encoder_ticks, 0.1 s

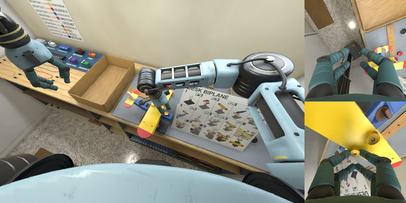R joints 92 8 -105 98 -98 96 -110, 410 -34 212, 13 -36 -92, 94 34 0, 17, tips 18 -16 130, 19 16 131, -19 6 127, -19 -5 127. L joints 111 84 -84 120 -74 112 1, 359 357 416, 0 0 -100, 80 -60 0, 26, tips 19 21 131, 19 -21 131, -19 -21 131, -19 21 131. Torso joints 856. Base. Head 5 57. Camera 123 8 692, 54 4 -84, 8 -100 0
3091,2144,852,3158,930,3141,792,17,18,-16,130,19,16,131,-19,6,127,-19,-5,127,3306,3009,1097,3408,1203,3324,2061,26,19,21,131,19,-21,131,-19,-21,131,-19,21,131,856,0,0,2048,2100,2699

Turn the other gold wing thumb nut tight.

3049,2128,894,3036,1037,3195,1095,2,19,-2,125,19,-7,120,-19,-6,121,-19,6,121,3306,3009,1097,3408,1203,3323,2061,26,19,22,131,19,-21,131,-19,-21,131,-19,20,130,856,0,0,2048,2099,2699
